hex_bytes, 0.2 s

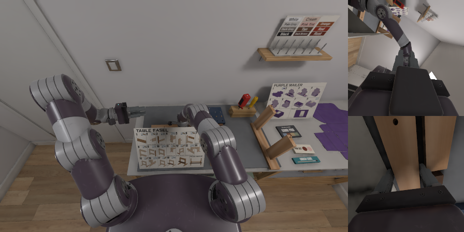R 58 899 495, 0 100 -1, 1 1 100, 70. L -155 519 420, 97 8 22, 0 -94 33, 17. Base. Head -1 53. Camera 925, 0 80 60, 100 0 0

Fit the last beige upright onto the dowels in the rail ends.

7FC80A8058077FC800AEF800800800800800800D11800800800800800
